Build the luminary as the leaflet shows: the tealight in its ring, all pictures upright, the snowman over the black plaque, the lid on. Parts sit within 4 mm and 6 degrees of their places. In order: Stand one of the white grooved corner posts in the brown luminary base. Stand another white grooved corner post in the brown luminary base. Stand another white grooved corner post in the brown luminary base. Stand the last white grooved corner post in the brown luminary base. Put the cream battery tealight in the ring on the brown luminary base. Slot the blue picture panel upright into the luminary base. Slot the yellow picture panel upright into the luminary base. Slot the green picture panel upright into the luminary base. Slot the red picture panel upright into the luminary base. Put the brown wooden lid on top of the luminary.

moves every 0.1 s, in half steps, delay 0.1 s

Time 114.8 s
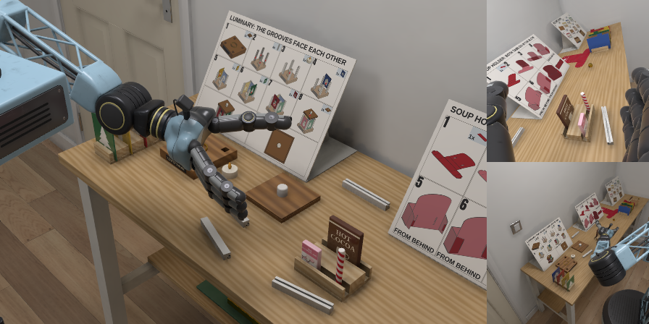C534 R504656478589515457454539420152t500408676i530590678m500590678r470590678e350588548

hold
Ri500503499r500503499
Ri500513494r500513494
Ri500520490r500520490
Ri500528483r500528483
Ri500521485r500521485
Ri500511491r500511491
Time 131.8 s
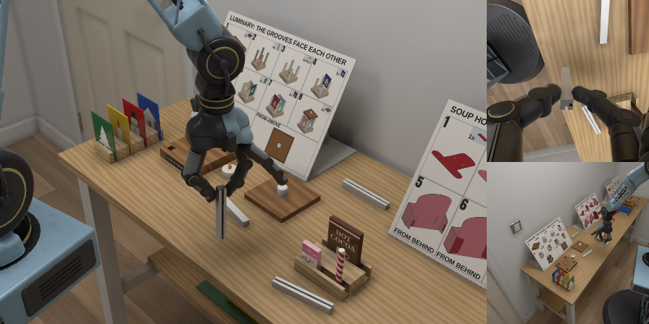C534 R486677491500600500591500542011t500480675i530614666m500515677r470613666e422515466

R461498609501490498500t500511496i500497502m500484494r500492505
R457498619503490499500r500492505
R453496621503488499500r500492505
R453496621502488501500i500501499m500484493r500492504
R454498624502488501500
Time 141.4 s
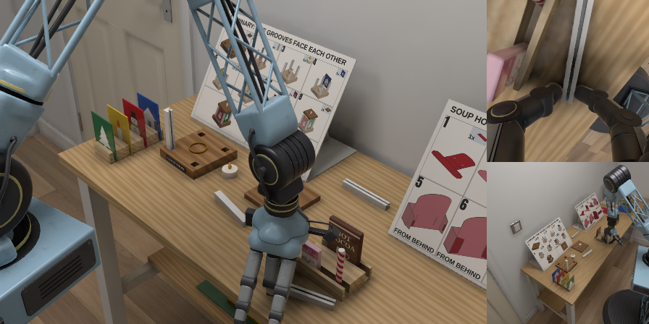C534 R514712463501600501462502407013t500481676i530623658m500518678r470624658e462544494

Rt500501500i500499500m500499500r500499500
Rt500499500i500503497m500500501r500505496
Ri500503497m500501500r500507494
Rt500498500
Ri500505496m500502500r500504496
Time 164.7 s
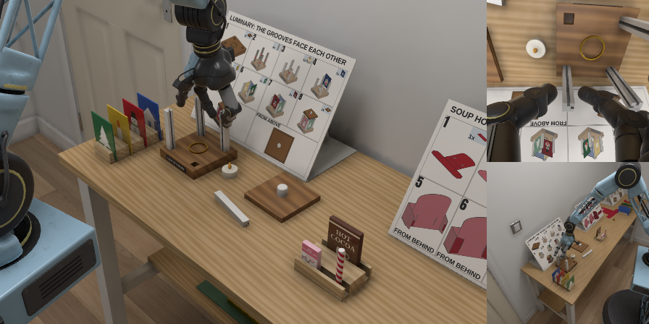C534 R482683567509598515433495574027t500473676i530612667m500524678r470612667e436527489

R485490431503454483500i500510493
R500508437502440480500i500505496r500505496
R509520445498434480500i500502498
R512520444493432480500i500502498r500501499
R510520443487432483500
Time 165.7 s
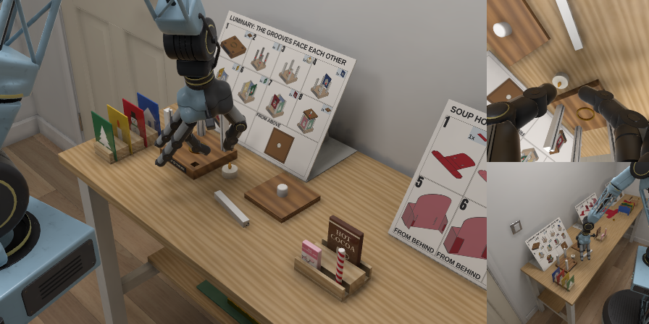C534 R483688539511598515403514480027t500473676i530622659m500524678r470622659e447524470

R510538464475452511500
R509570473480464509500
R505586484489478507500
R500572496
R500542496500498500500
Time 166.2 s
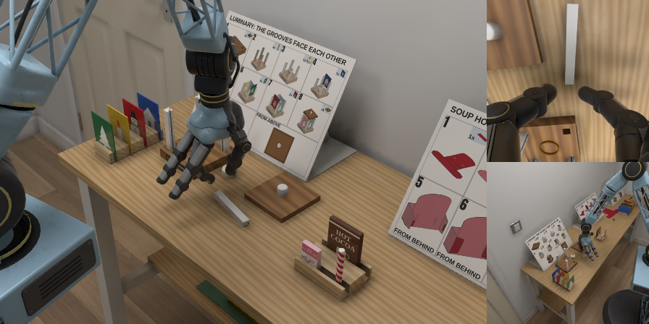C534 R485702531501600501415502448027t500473676i530622659m500524678r470622659e463534475

hold
hold
hold
hold
R500518500
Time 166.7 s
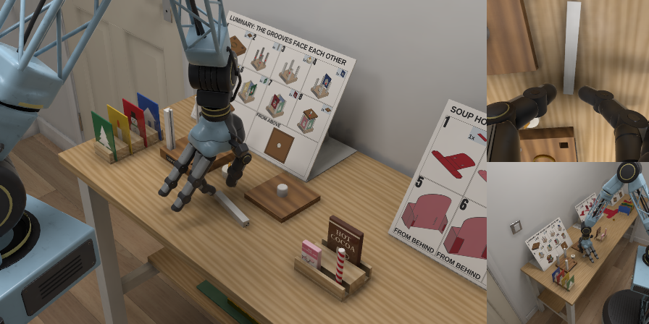C534 R485705531502600502415502447027t500473676i530622659m500524678r470622659e464535477

R501536498
R500540500
R500528500
R498514499
hold
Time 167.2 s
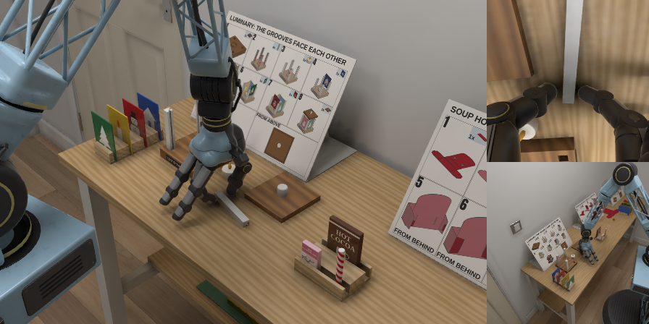C534 R485712531501600501415502448027t500473676i530622659m500524678r470622659e466539481

Rm500501501
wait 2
R502502501t500503500i500503498m500499501r500502498
R502500501t500502500m500499500
Rt500505498i500499500m500493498r500499500
Rt500508497i500493506m500487496r500496503
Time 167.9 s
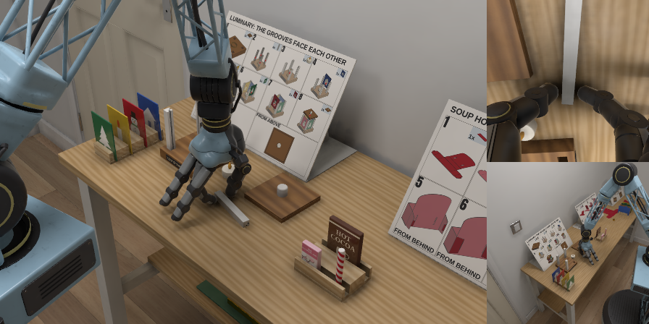C534 R485712531501600501415502448023t500476675i530623658m500522677r470621661e466539481

Ri500492506r500493505
Rt500506499i500492506m500492498r500494505
Rt500505499i500492506r500496503
Rt500503500i500492505m500496499
R500498500i500492505m500497500r500498501
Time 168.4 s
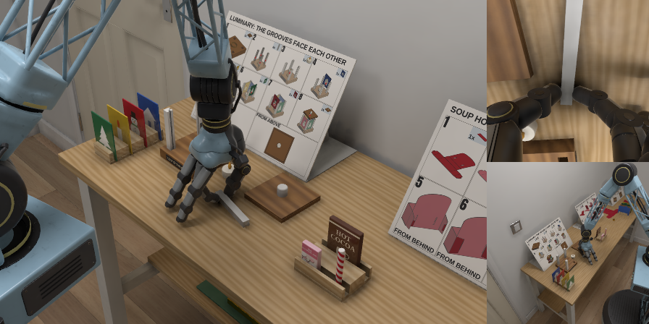C534 R485712531502600501415502448012t500480674i530611667m500515676r470610669e466539481

Rt500501500i500492505m500499500r500499500
Ri500493504r500502499
Rt500501500i500497502r500500499
Ri500502499
Ri500505497m500499500r500501499
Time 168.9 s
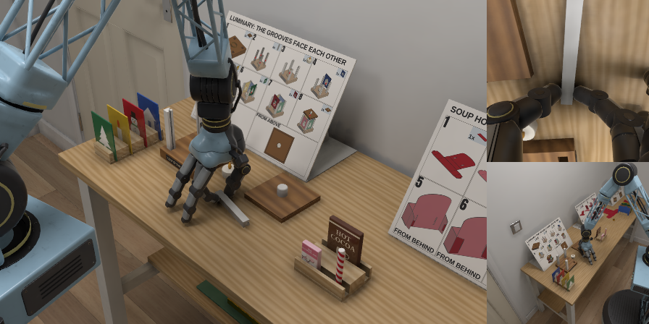C534 R485712531502600502415502448013t500480675i530604672m500516677r470608669e466539481

Rt500501500i500506496r500502499
Ri500506497r500502498
Ri500505497r500502499
Ri500503498r500503498
Ri500502498
Rr500502499
Ri500502499m500499500
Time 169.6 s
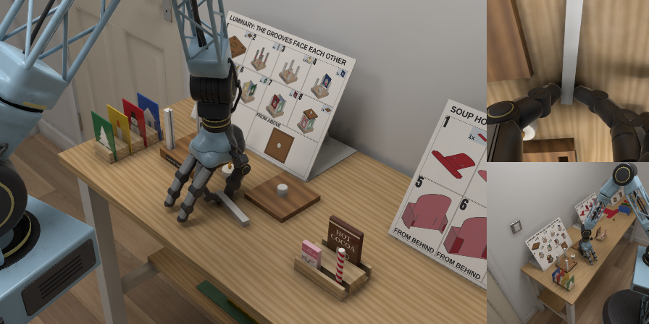C534 R485712531502600502415502448014t500479675i530613666m500517677r470614666e466539481

Rr500501499
Rr500502499
hold
Ri500501499r500500499
Rr500501499
Rr500500499
Rr500501500
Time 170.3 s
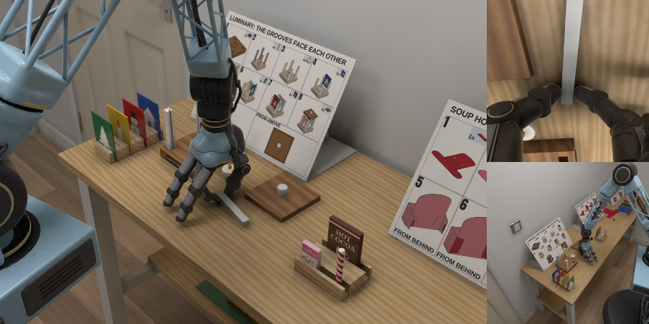C534 R485712531502600502415502448014t500479675i530615665m500517677r470615664e466539481

R499498497r500499501
hold
Rr500501499
Ri500499500r500500499
hold
Rr500499500
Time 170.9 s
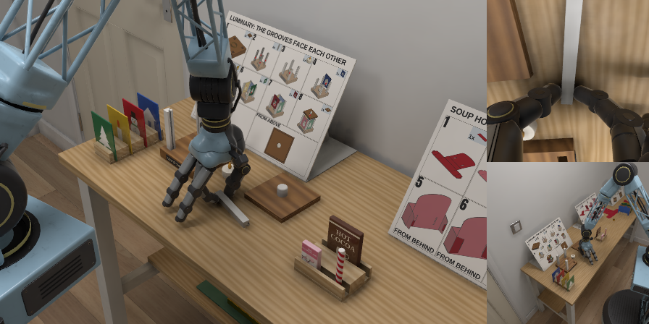C534 R485712531502600502415502448014t500480675i530614665m500517677r470615665e466539481

hold
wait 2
R499500502498500499500
hold
hold
R501500498
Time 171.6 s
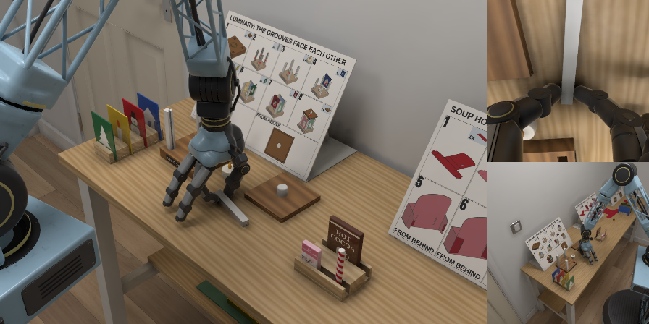C534 R485712531502600501415502448014t500480675i530614665m500517677r470614664e465539482

hold
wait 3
R500498500
hold
hold
hold
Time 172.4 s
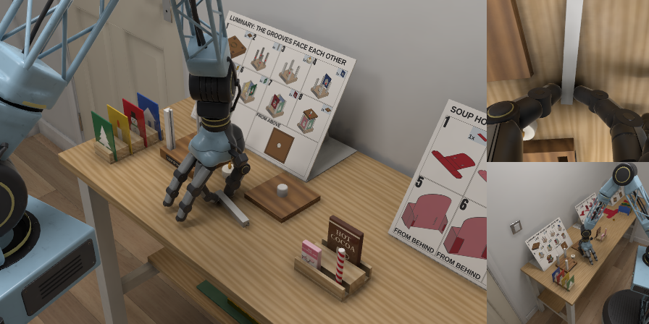C534 R485712531502600501415502448014t500480675i530614665m500517677r470614664e465539482

R500476500499500502500
R500448500498500503500
R501412498
R500394500
R499384502
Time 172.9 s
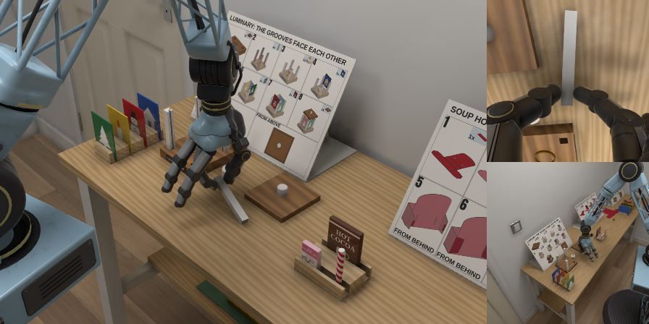C534 R485697531501600500415501447014t500480675i530614665m500517677r470614664e460531471

R500390500
R502412501
R502438501
R501470503
R500490500
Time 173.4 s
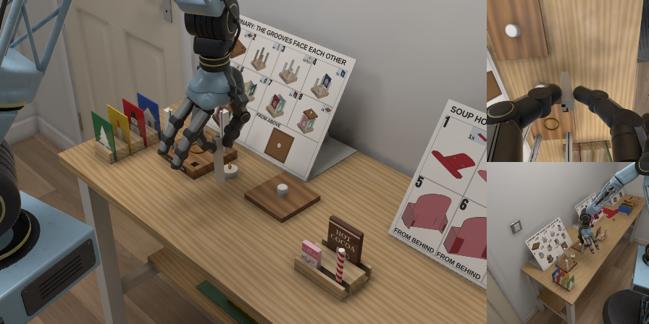C534 R485677531501600500415501447013t500480675i530614665m500517677r470615664e450522460

R500500500499500502500
hold
Rt500499501i500510492m500501501r500510492
Rt500503501m500498501
Rm500497501r500508494
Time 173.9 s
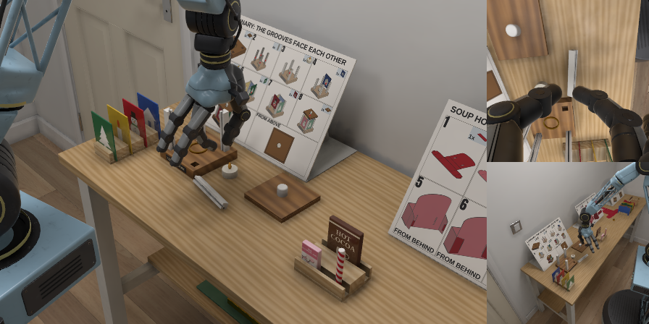C534 R485677531500600500415500447013t500480676i530621659m500516678r470621659e451523460

Rt500504500m500496500
Rt500505500m500495500
Rt500505500m500495500
Rt500505500i500501500m500495500
Rt500505500m500495500
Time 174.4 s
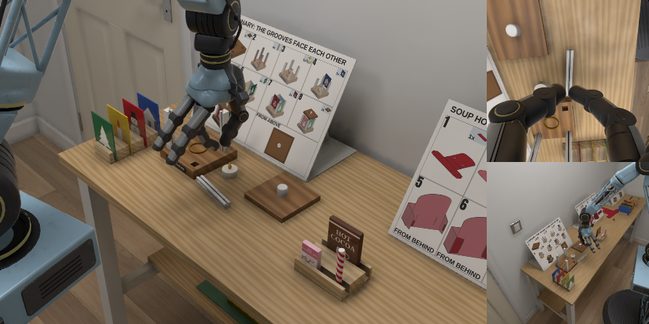C534 R485677531500600500415500447000t500487676i530625656m500510678r470625657e451523460

Rt500501500m500499500
Rt500502499i500497502m500496498r500497503
Rt500503499i500496504r500494505
Ri500496504r500494505
Ri500494505m500496499
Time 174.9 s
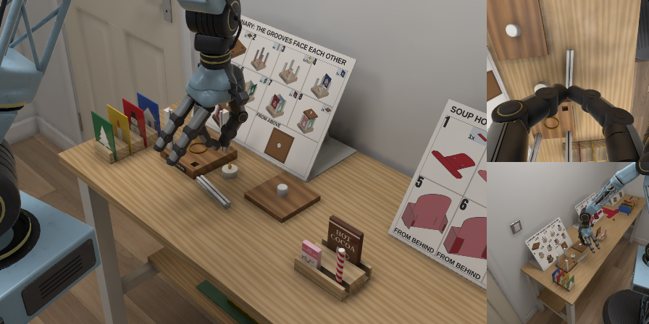C534 R485677531500600500415500447000t500488676i530622659m500508678r470621660e451523460

Ri500497502r500496503
R500502500t500502499i500500499m500496499
R500520496t500498499i500503497m500501499r500499500
R503542490t500491500i500503497m500509500r500505496
R506570485501498498500t500486500i500506496m500515500r500508493
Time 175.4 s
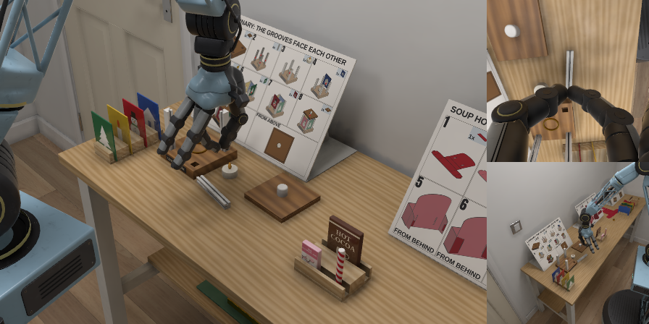C534 R485681530500600500415500448001t500486676i530613666m500510678r470617663e453524462

R506588482504496498500m500514500r500507494
R506594482i500505496e541536545
R504588486501498498500i500508493e538538550
R501570494e527532544
R499548497
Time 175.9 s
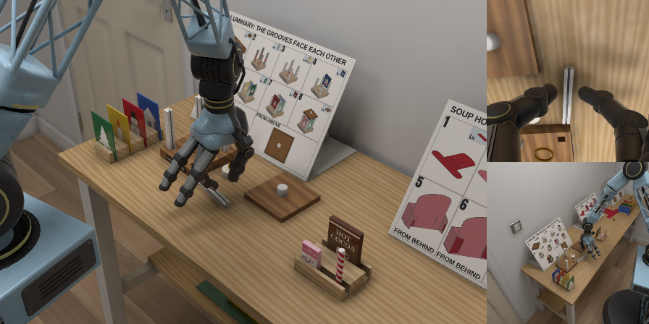C534 R486702527501600501416501446026t500474676i530623658m500524678r470624657e463533472

R501524498
hold
hold
hold
R500516500t500502500m500497500
R501532498t500503499i500498501m500496499r500499501
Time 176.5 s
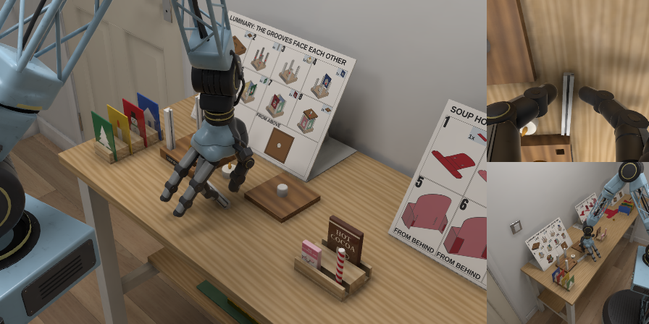C534 R487706526502600501416502446027t500474676i530625657m500524678r470624657e465535474

R500536500t500501500i500499500m500499500r500501500
R500526500t500501500m500499500
R498514499t500504499i500499502m500495499r500497503
Rt500501500i500501500m500499500r500499501
Rt500503499i500498502m500495499r500498501
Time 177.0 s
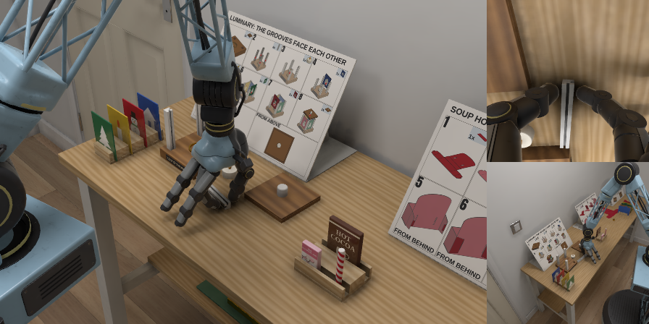C534 R487712526501600501416502446021t500476676i530624657m500521677r470625657e467539478

Rt500499501i500501499m500502501r500501499
hold
Rt500502501m500500501
Rt500504500m500497501
R502500501t500505500
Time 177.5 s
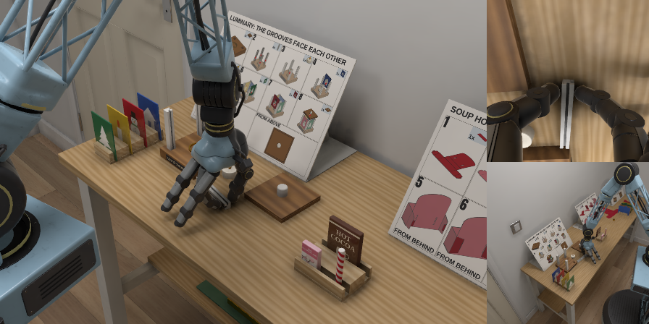C534 R486712526502600501416502446017t500479676i530625657m500519678r470625657e467538478

Rt500505500m500495500
Rt500502500m500499500
Rt500501499i500498502m500496498r500498502
Rt500501499i500495505r500495504
Rt500503499i500493505m500495499
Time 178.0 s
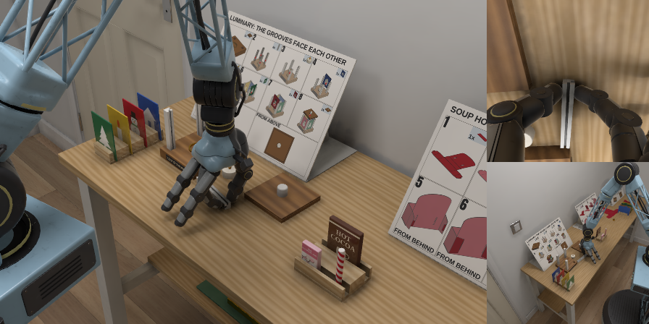C534 R487712526501600501416502446013t500481676i530623658m500517678r470623659e467539478

Ri500497503
Rr500496503
hold
hold
Rt500501499i500501500m500498499r500499500
Rt500500499i500499501m500499500r500502498
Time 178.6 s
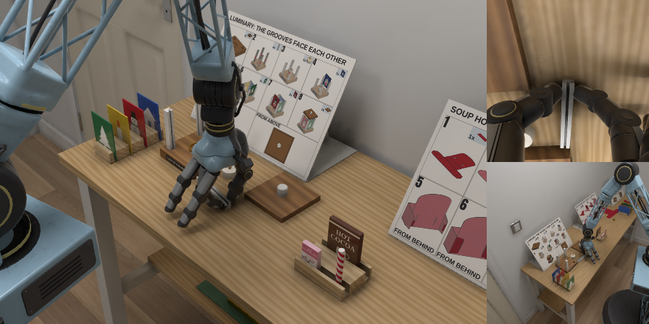C534 R487712526502600501416502446012t500481676i530619662m500517678r470617663e467539478

Rt500499500m500501500
hold
Rt500499500m500502500
Rt500499500m500502500
Rt500497500m500504500
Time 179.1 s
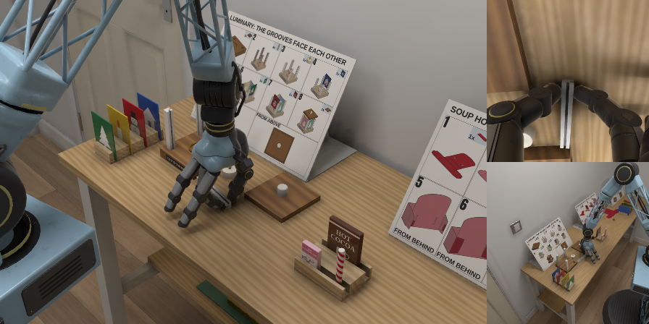C534 R487712526502600501416502446015t500479676i530618663m500517678r470618662e467539478

Rm500505501
hold
Rm500504501
hold
Rm500504501
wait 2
Rt500504500i500507493m500497500r500506495
Rt500506500m500495500
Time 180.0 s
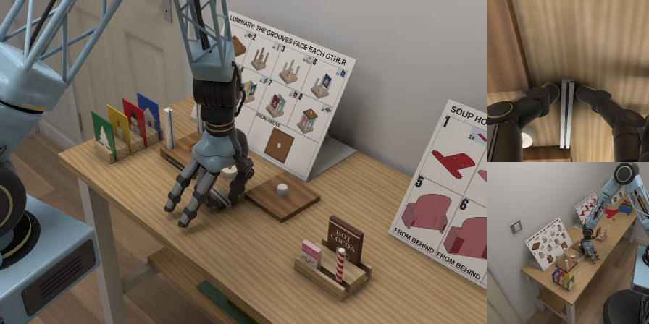C534 R487712526502600501416502446021t500477676i530618663m500521678r470620661e467539478

Rr500505496
Rt500506500m500495500
Rt500501499m500498499
Rt500502499i500503497m500497499r500497503
R500502500t500501499i500502498r500496504
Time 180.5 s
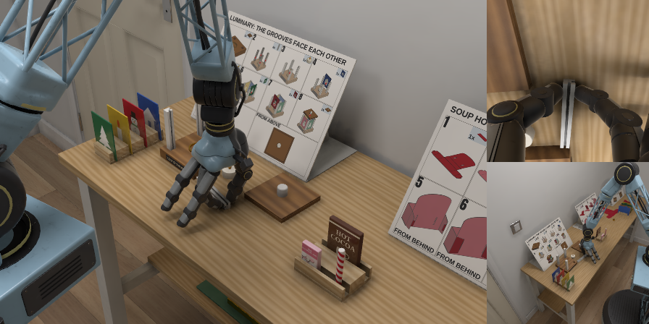C534 R487712526501600501416502446013t500481676i530619662m500518678r470624657e467539478

Rt500502499i500501499m500496499r500494505
Rr500493505
hold
hold
hold
R499476502502500501500i500503498r500499501
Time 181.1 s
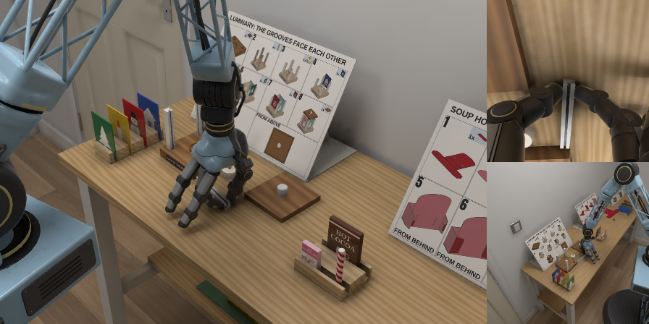C534 R487712526501600501416502446013t500482676i530616664m500518678r470616664e467539478

R498448503502500504500
R497420505508500507500e482460429
R494408510510500511500e479458418
R492400514513500513500
R489394514514500511500
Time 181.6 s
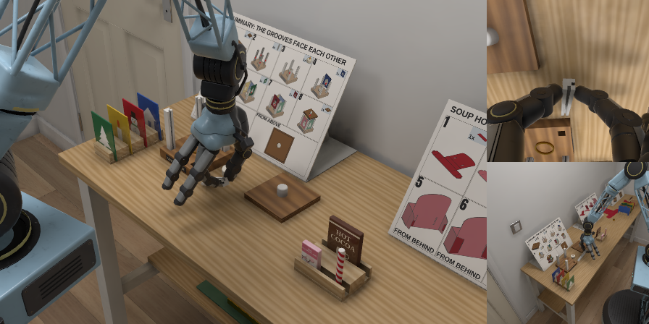C534 R485693529496600507416500446013t500481676i530619662m500518678r470615665e462529462

R490406513513500510500
R491426511509498508500
R497456510506498506500
hold
R500496500
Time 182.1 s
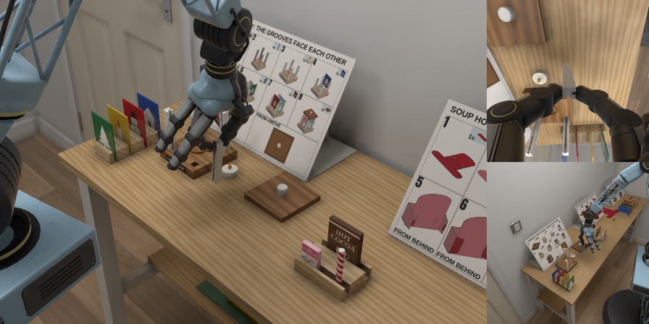C534 R484677531491599514416500445013t500481676i530619662m500517678r470615665e456524450

hold
R498500499502500501500
hold
hold
R498498508499512502500t500503499m500495498r500501500
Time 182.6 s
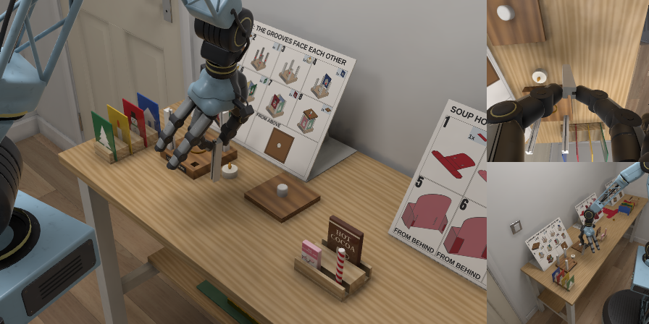C534 R483677531491598515416500445012t500482676i530619662m500517678r470615665e457524449

R493498516495526504500t500507498i500499501m500490496r500498502
R488498528492540505500t500511496i500496503m500484493r500492505
R484498535490550506500t500511496i500493505m500483494r500492505
R482494543487560506500i500492506m500484494r500492505
R481494544487564506500i500492505r500492505
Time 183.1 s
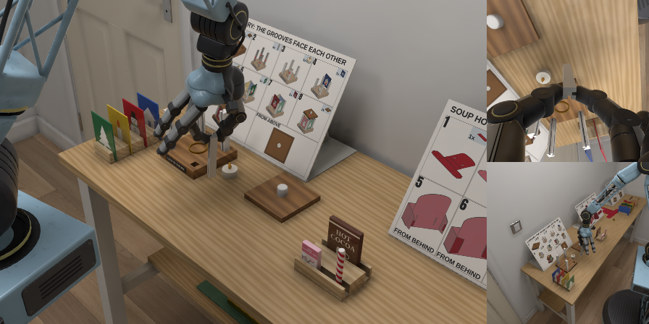C534 R480677538491599511402493479009t500483675i530613667m500515677r470608670e453524458

R480496546485566505500i500492505m500484493r500492505
R481496544486566503500i500494504r500493504
R480494546486566503500i500493504r500495502
R480494546487564502500
R481496544487566502500i500497501r500497501
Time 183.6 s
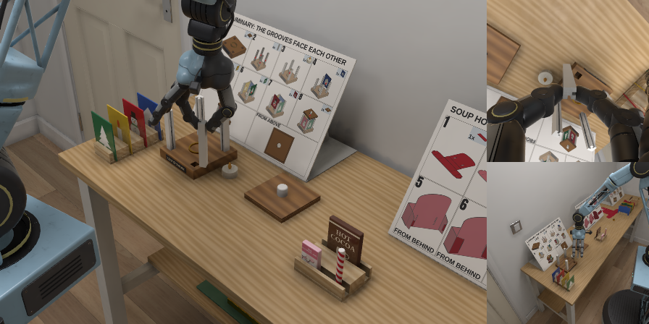C534 R476676548491600505406490531009t500483675i530603673m500515677r470598675e448524469

R481496544487566502500i500497501r500497501
R482496543488560500500i500497501
R485498537491552499500i500495502
R488512523494536499500
R494524510497520501500
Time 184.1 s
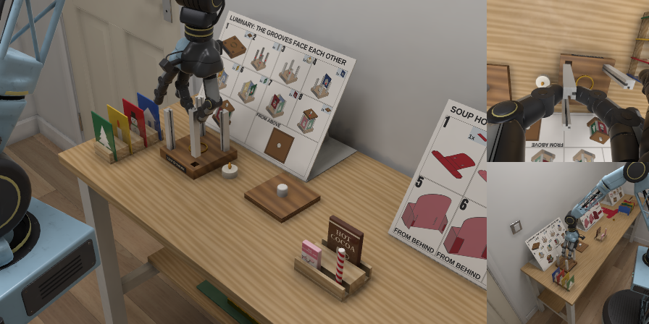C534 R471676559492600499435496576008t500483675i530596675m500515677r470595676e443527482

R498522503
hold
hold
hold
hold
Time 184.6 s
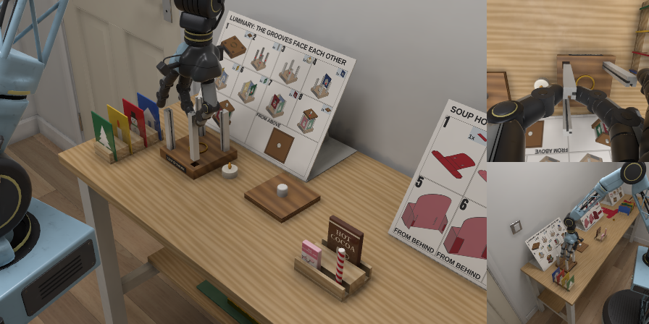C534 R471678559491600499437496578008t500483675i530596676m500515677r470595676e444528484

R498508499498498499500
R497514498498494499500
R496518500498494499500
R498516499
R498514499
R500516500
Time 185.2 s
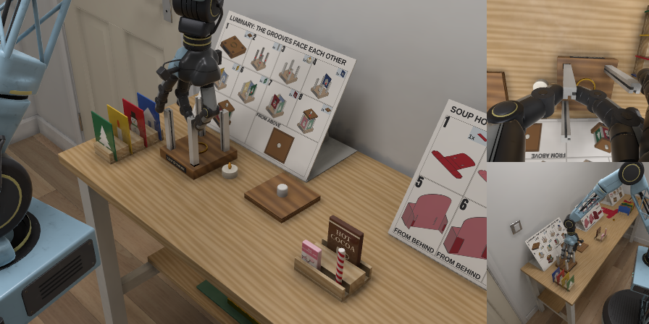C534 R471682559492600497435497576008t500483675i530596676m500515677r470595676e445530486

R500520500
R500524500
R498516499
hold
R500500500
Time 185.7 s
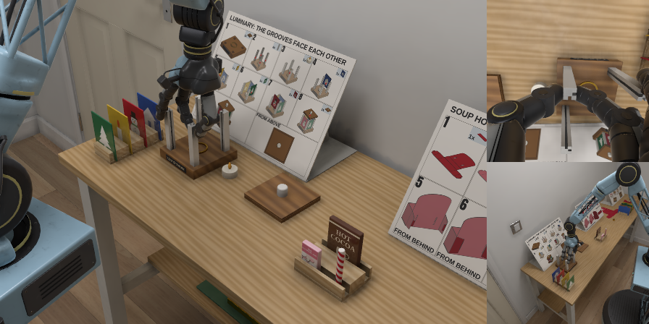C534 R470686559492600497435497576008t500483675i530596676m500515677r470595676e446531488

hold
hold
R500502500t500505498m500492497
Rt500501500m500499500
Rt500499500m500499500
Rm500499500
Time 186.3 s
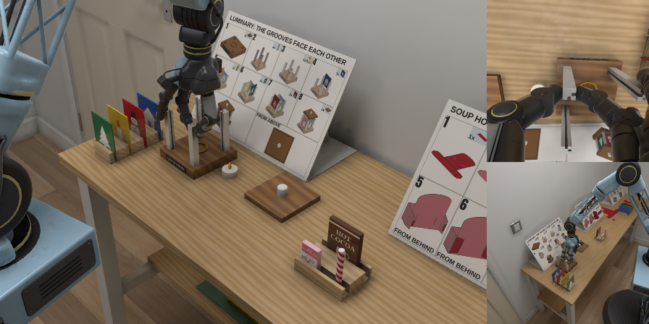C534 R470686559492600497435497576011t500482676i530596676m500517678r470595676e447531488

R500500500m500499499
R500496500t500500499m500500499
Rt500495499i500502499m500504499r500502499
R500492500t500490500i500515492m500509500r500514492
R500478500t500486500i500520488m500513500r500520489
